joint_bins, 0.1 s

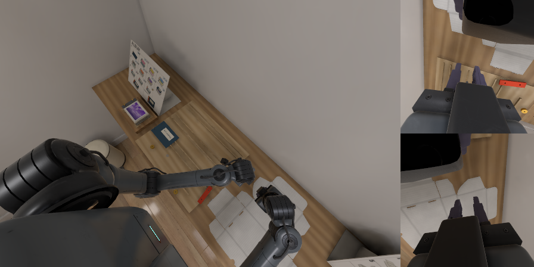R joints -4 -5 -3 112 -51 -93 -37, 426 -131 157, 28 7 -96, 96 -2 28, 30. L joints 4 -1 -38 103 5 -92 -56, 418 -22 157, 22 -14 -96, -97 -2 -22, 30. Torso joints 595. Base. Head 47 66. Camera 200 43 885, 28 30 -91, 73 -68 0

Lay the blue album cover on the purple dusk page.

128 128 128 128 128 128 128 80 128 128 128 128 128 128 128 81 128 132 127 135 128 128
